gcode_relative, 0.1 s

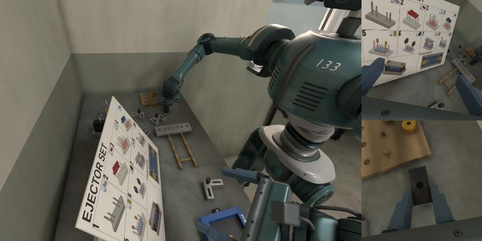R 360 -487 904, -6 -59 -81, -99 11 -1, 28. L 429 189 1093, 52 -75 -40, -71 -64 28, 110. Base. Camera 583 357 1424, -28 -76 -58, -95 30 7

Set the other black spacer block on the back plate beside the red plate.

T1 G91 G1 X-0.1 Y0.0 Z5.9 A0.0 B0.0 C0.0 S0.3
